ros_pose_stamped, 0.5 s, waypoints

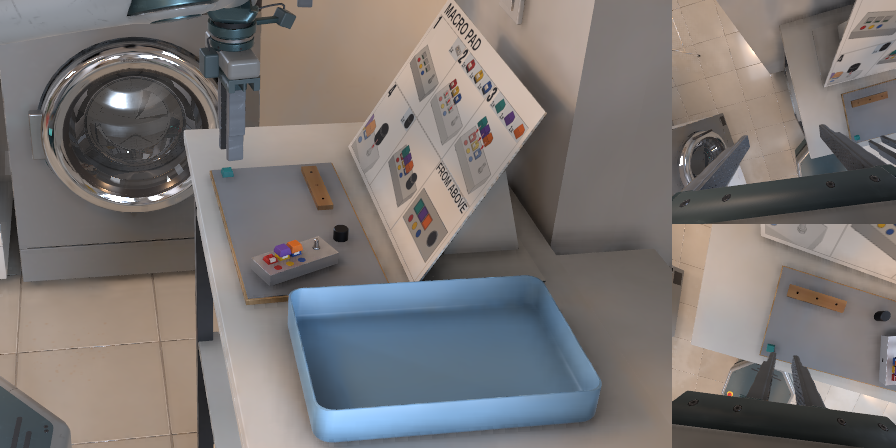R 568 23 76, 0 -1 -100, 26 -97 0, 29. L 690 312 230, 0 0 -100, 0 -100 0, 128. Camera 539 -1495 868, 11 85 -52, 99 -10 5
right_pose: {position: {x: 0.5676, y: 0.0231, z: 0.0761}, orientation: {x: 0.991, y: 0.132, z: -0.002, w: 0.003}}
right_gripper: {position: 0.0290}
left_pose: {position: {x: 0.6898, y: 0.3124, z: 0.2304}, orientation: {x: 1.000, y: 0.000, z: -0.001, w: 0.000}}
left_gripper: {position: 0.1280}

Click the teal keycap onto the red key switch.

right_pose: {position: {x: 0.5588, y: 0.0544, z: 0.0617}, orientation: {x: 0.996, y: 0.091, z: 0.001, w: 0.002}}
left_pose: {position: {x: 0.6899, y: 0.3119, z: 0.2304}, orientation: {x: 1.000, y: 0.000, z: 0.000, w: 0.000}}
